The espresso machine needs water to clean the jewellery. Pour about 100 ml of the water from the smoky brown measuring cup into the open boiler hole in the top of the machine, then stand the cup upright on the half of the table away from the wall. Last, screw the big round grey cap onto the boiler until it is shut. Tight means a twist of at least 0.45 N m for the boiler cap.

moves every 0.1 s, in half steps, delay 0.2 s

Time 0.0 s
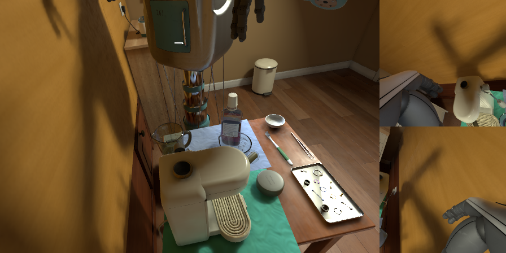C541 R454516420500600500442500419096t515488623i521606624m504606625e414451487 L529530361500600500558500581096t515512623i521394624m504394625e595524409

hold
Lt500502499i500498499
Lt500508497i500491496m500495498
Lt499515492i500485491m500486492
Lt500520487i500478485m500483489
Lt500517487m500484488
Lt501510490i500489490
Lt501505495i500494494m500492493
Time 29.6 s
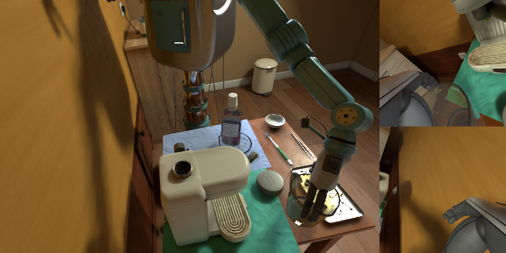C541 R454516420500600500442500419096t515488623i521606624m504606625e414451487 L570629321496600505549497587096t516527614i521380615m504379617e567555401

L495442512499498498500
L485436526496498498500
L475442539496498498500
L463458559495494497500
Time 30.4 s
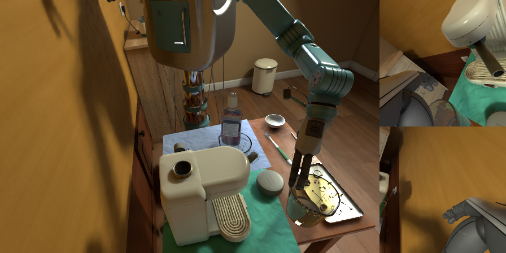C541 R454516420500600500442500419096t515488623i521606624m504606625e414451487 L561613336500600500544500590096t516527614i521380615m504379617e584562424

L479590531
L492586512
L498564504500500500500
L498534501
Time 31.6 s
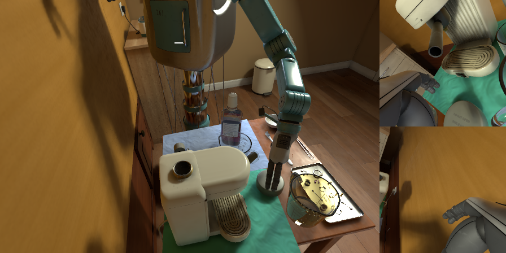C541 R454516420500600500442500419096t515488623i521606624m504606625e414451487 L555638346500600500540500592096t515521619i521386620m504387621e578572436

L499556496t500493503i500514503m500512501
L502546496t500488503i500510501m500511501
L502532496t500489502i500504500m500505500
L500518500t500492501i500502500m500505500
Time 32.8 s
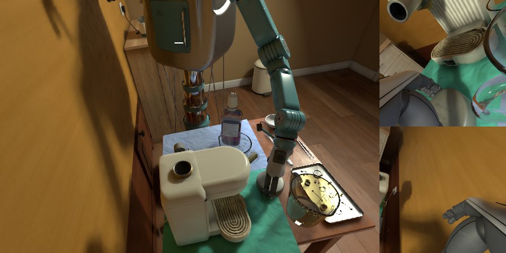C541 R454516420500600500442500419096t515488623i521606624m504606625e414451487 L555653345500600500540500592082t515503625i522406626m504406625e571575431

hold
L500480500
L500454500
L500420497
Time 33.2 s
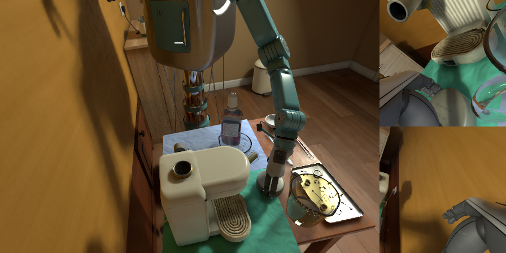C541 R454516420500600500442500419096t515488623i521606624m504606625e414451487 L555653345500600500540500592082t515503625i522406626m504406625e571575431

L500400500
L500390500e535480517
L500390500
L496390498500498500500
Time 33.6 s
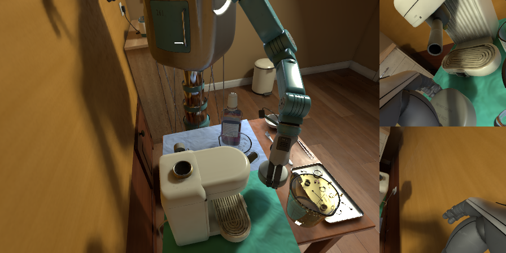C541 R454516420500600500442500419096t515488623i521606624m504606625e414451487 L555635345500600500540500592082t515503625i522406626m504406625e578572435

L490390498501494502500
L482392494501488502500
L475394492500482500500
L464398488500476500500
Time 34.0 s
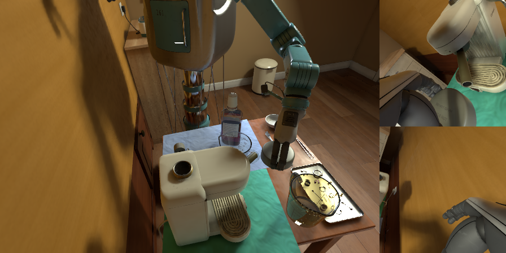C541 R454516420500600500442500419096t515488623i521606624m504606625e414451487 L553612345500600500537500593082t515503625i522406626m504406625e584568436

L454404486500470500500
L442414483500464500500
L432426481500462500500
L424442480501462502500
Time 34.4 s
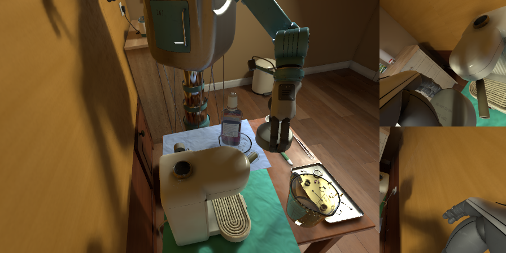C541 R454516420500600500442500419096t515488623i521606624m504606625e414451487 L545591343500600500519500598082t515503625i522406626m504406625e583565429

L417458478501464502500
L406474477500464500500t501455497m501517499
L399486475500462500500
L394492476500462500500
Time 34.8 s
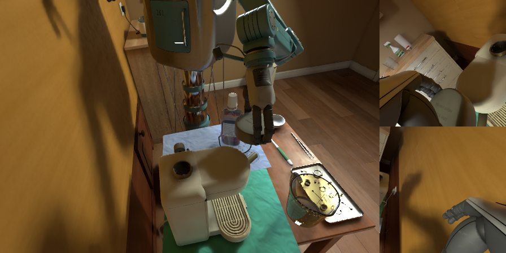C541 R454516420500600500442500419096t515488623i521606624m504606625e414451487 L529580338500600500491500600082t515503625i522406626m504406625e572564414

L396494478500464500500
L412494482498472501500
L436496486498480501500
L468498493498490501500
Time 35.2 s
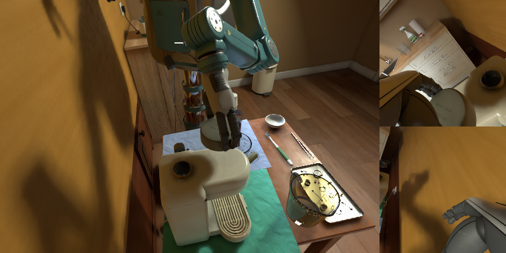C541 R454516420500600500442500419096t515488623i521606624m504606625e414451487 L506579333500600500463500593082t514503625i522406626m505405625e544564400

hold
L500500500
L500500500500500500500
hold
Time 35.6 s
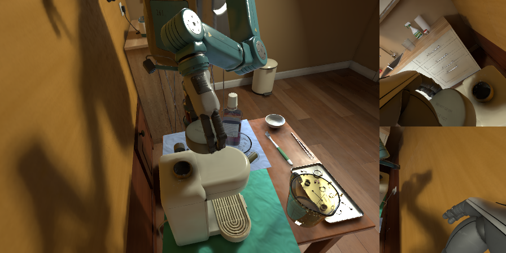C541 R454516420500600500442500419096t515488623i521606624m504606625e414451487 L501578332500600500459500591082t514503625i522406626m505405625e540563399

hold
L492502491500492500500
L481504480500482500500
L465508467500474500500
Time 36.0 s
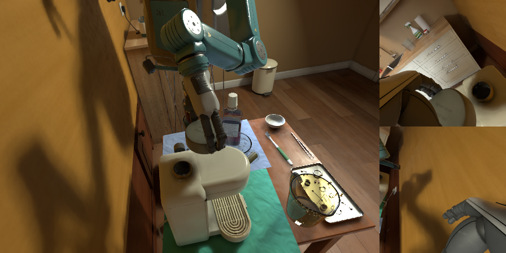C541 R454516420500600500442500419096t515488623i521606624m504606625e414451487 L501578332500600500458500591082t514503625i522406626m505405625e539563399

L456512459500466500500t503455497i498532498
L453514456500462500500
L454514457500462500500
L465522467499472498500
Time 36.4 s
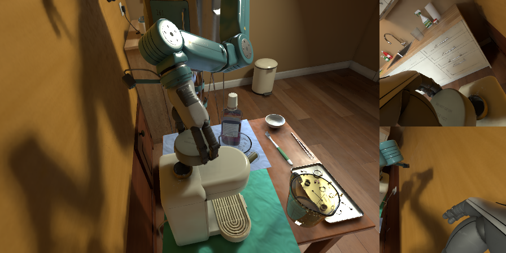C541 R454516420500600500442500419096t515488623i521606624m504606625e414451487 L494581325500600501440500580082t515503625i522406626m505405625e528559396

L476530478497482500500
L491530489498490501500
L497524497
L500516500
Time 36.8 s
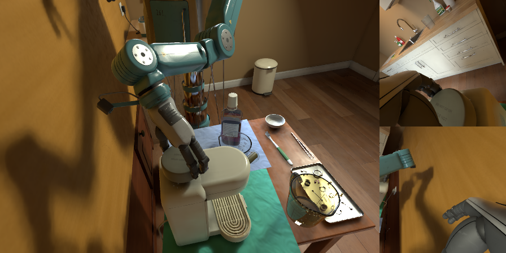C541 R454516420500600500442500419096t515488623i521606624m504606625e414451487 L487586319500600500426500567082t515503625i522406626m505405625e513550393

L500512500
hold
hold
hold
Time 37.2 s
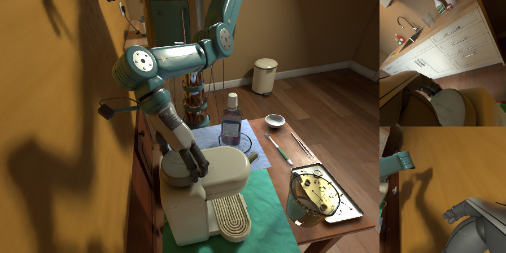C541 R454516420500600500442500419096t515488623i521606624m504606625e414451487 L487588318500600500426500567082t515503625i522406626m504405625e512549393

hold
L501504502
L501498502
L501498504
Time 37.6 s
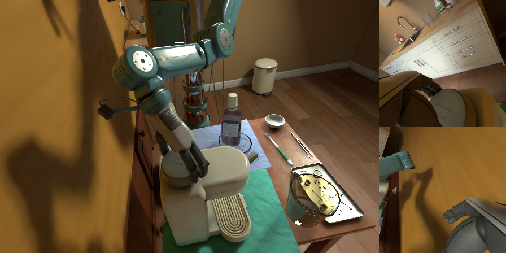C541 R454516420500600500442500419096t515488623i521606624m504606625e414451487 L487587318500600500426499567082t515503625i522406626m504405625e512549393

L501500507t504455497i498532498
L501502504
L501506502
L500508500
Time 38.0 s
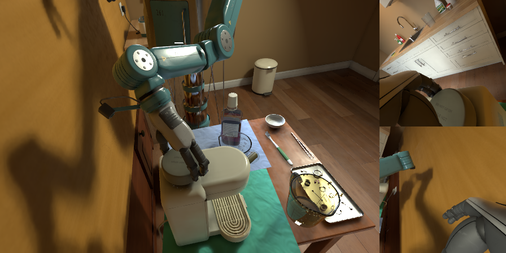C541 R454516420500600500442500419096t515488623i521606624m504606625e414451487 L487587319500600500426500567082t515503625i521406626m504406625e513550394

L500508500
hold
hold
hold
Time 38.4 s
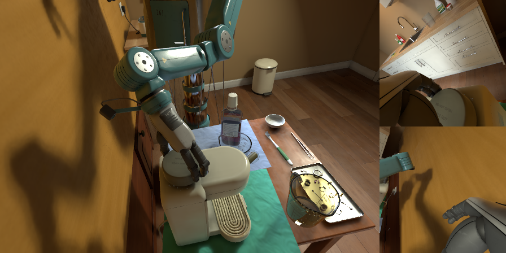C541 R454516420500600500442500419096t515488623i521606624m504606625e414451487 L487588319500600500426500567082t516503625i521406626m504406625e513551394

hold
Lt501455497
hold
L498504501500508500500
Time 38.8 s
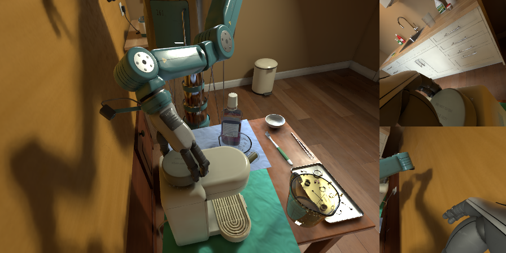C541 R454516420500600500442500419096t515488623i521606624m504606625e414451487 L487588319500600500426500567082t516503625i521406626m504406625e513551394

L498506501500546500500
L498506501501586502500
L500506503501608502500e604546510
L498506504500614500500
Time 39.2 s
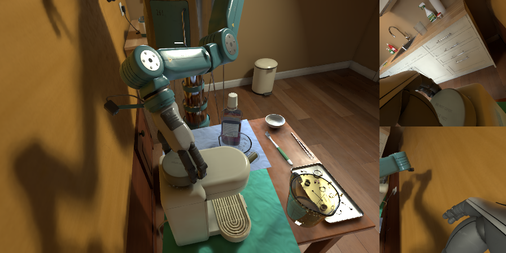C541 R454516420500600500442500419096t515488623i521606624m504606625e414451487 L487588319500600500441500581082t516503625i520406626m504406625e516554395

L498506504502616499500t500456497
L498506504502616499500
L498506504501614502500
L501506504501614502500
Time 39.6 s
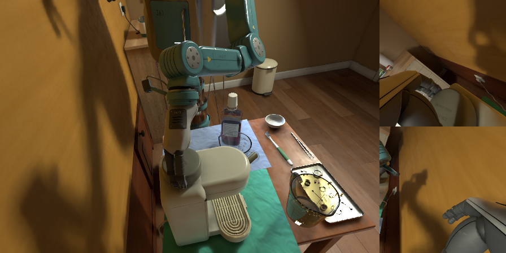C541 R454516420500600500442500419096t515488623i521606624m504606625e414451487 L487589319501600500518500598082t516503625i520406626m504406625e536560396

L501506504503614500500
L501506504503610500500
L501506502501592502500
L501506502500574500500
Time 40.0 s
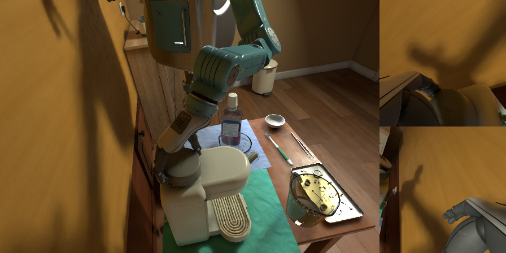C541 R454516420500600500442500419096t515488623i521606624m504606625e414451487 L487589320501600500583500555082t515503625i520406626m504406625e545554392

L501506502502564499500
L500506503502554499500
L500504503500532500500
hold
